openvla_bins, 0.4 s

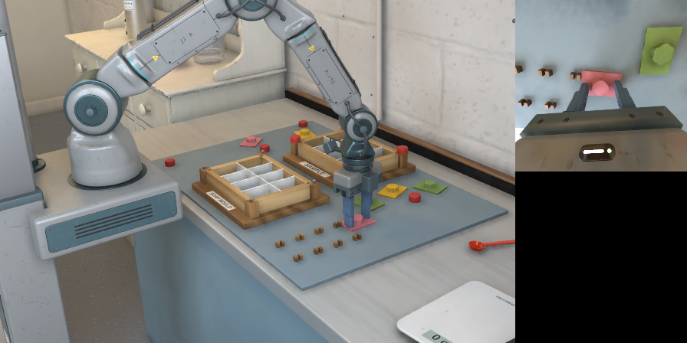R 222 101 1555, 5 92 40, 73 -31 61, 46. Base. Camera 742, -5 -92 -39

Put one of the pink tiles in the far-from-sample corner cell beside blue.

128 128 128 128 128 128 107 128 128 128
